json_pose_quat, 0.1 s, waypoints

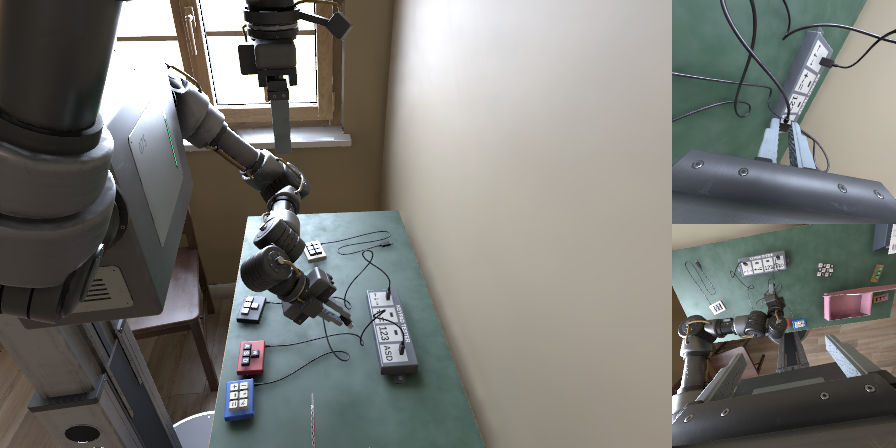R 315 -32 1372, 0 0 -100, 0 -100 0, 110. L 411 0 926, 70 -3 -71, 71 12 69, 15. Camera 305 -591 1597, 13 80 -58, 99 -16 0
{"right": {"position": [0.315, -0.032, 1.372], "rotation": [0.000, -1.000, 0.000, 0.000], "gripper": 0.110}, "left": {"position": [0.411, 0.000, 0.926], "rotation": [0.294, 0.618, 0.690, 0.238], "gripper": 0.015}}

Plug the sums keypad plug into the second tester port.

{"left": {"position": [0.445, 0.045, 0.932], "rotation": [0.199, 0.821, 0.406, 0.348], "gripper": 0.000}}
